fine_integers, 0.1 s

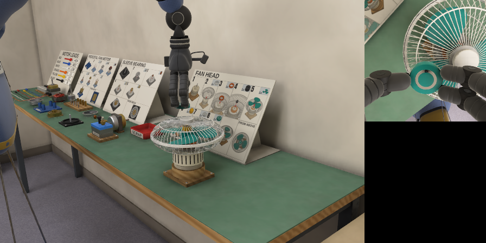R 682 -308 216, 1 1 -100, -50 -87 -1, 37, tips 0 -30 159, 15 29 160, -15 29 160. Base. Camera 278 -1352 490, 34 90 -28, 93 -37 -4
68154,-30788,21635,-30252,8066,-103,3670,0,-3044,15868,1517,2876,16028,-1517,2875,15983,0,0,0

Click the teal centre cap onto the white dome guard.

67113,-35839,21378,-30351,8104,-72,2218,0,-2368,15611,1517,2275,15819,-1517,2369,15782,5,4,-1
